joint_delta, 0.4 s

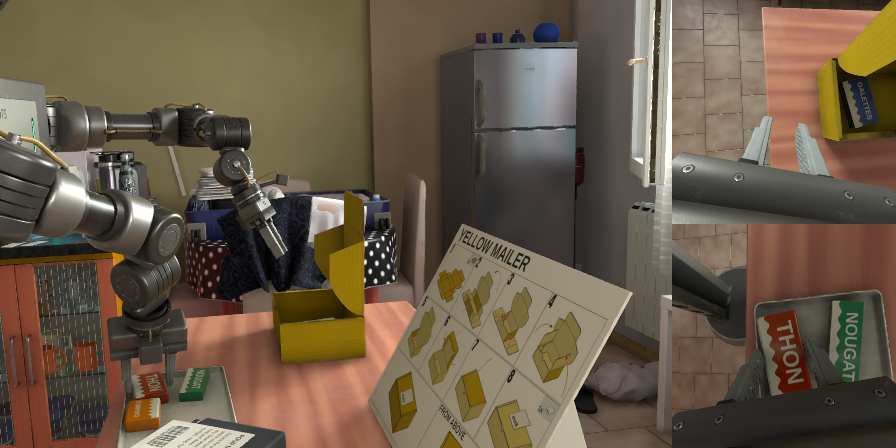R joints 76 54 -103 118 -53 0 42, 381 -241 30, -13 42 -90, 96 28 0, 52. L joints 88 36 -93 108 -71 -27 147, 592 205 143, 46 -9 -88, -19 -98 0, 30. Torso joints 788. Base. Camera 600 -1280 420, 8 99 -15, 100 -9 -4

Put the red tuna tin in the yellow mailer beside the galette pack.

R511500504508488509503493 L500500500501500500500500
